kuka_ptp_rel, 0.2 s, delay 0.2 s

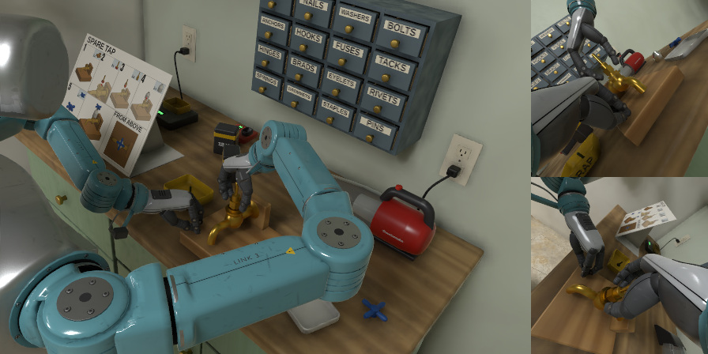R joints 101 33 -89 90 107 -59 -23, 519 -61 135, 0 -1 -100, 24 97 -1, 39, tips 15 20 124, 24 74 125, 7 74 125. L joints 92 32 -112 129 -1 -66 97, 462 8 49, 42 -24 -87, -75 45 -48, 0, tips 16 -48 121, 25 -50 126, 6 -51 125. Torso joints 305. Base. Camera -94 -546 713, 69 47 -55, 61 -78 11

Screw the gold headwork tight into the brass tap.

R: PTP_REL {A1 -0.50, A2 -9.37, A3 2.32, A4 -16.27, A5 2.96, A6 -16.53, A7 -23.73}
R: GRIP(31.6)
R: SET_thumb({thumb_x -0.1, thumb_y 5.2, thumb_z -0.5})
R: SET_index({index_x 0.0, index_y -2.9, index_z -0.5})
R: SET_middle({middle_x 0.0, middle_y -2.4, middle_z -0.5})
